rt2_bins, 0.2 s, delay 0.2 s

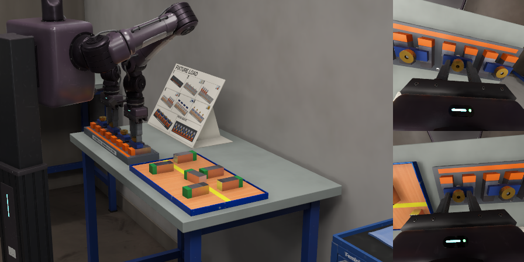R 327 -91 66, 0 0 -100, 27 96 0, 39. L 394 134 66, 0 0 -100, 19 98 0, 39. Base. Camera -1131 -1803 744, 69 66 -28, 69 -72 0

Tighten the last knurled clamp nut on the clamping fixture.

0 128 128 128 128 128 128 217 128 128 128 128 128 128 216 128 128 128
